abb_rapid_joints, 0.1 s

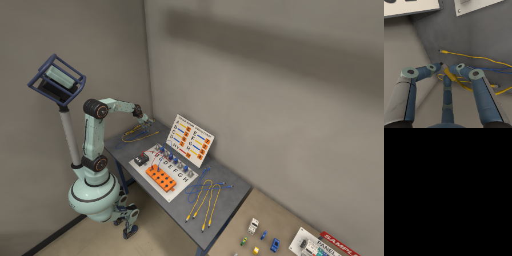R joints -16 4 114 -14 29 -111, 488 116 183, 45 4 -89, -66 69 -30, 19, tips 0 -25 146, 12 4 146, -14 7 147. Torso joints 262. Base. Camera -207 -948 1191, 60 48 -64, 67 -74 7
MoveAbsJ [-15.8,3.8,113.5,-13.8,28.8,-111.2], vmax, fine, tool0;
g_MoveTo 18.8;
Set_thumb [0.0,-24.7,146.5];
Set_index [11.5,4.3,145.6];
Set_middle [-13.7,6.6,146.9];
Set_torso [262.1];
Set_base [0.0,0.0,0.0];

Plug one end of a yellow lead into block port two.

MoveAbsJ [-8.1,-2.1,120.0,1.6,30.1,-123.7], vmax, fine, tool0;
g_MoveTo 3.5;
Set_thumb [0.0,-24.8,146.5];
Set_index [2.3,3.8,142.1];
Set_middle [-5.2,6.2,142.8];
